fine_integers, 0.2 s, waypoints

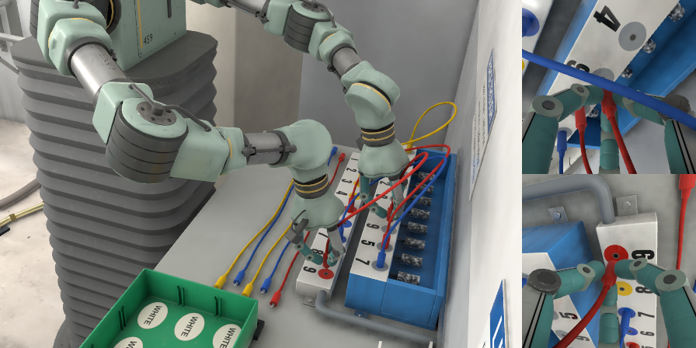R 550 -206 80, 25 8 -97, -75 65 -14, 12, tips 0 -13 146, 13 7 147, -12 6 146. L 644 -87 131, 30 -2 -95, 42 90 11, 12, tips 0 13 146, 13 -7 147, -12 -6 146. Base. Camera 675 -996 730, -27 81 -52, 94 33 4
55037,-20585,8015,-12187,26111,-516,1185,0,-1336,14610,1282,741,14677,-1201,641,14598,64430,-8689,13139,6326,27703,720,1193,0,1300,14584,1305,-713,14697,-1243,-647,14620,0,0,0

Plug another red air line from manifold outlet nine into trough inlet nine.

55095,-20612,7043,-12279,26229,-662,785,0,-1265,14509,1043,579,14574,-1014,567,14515,64513,-8691,11953,6306,27680,539,0,0,1194,14538,932,-520,14526,-1021,-596,14532,-5,0,-1
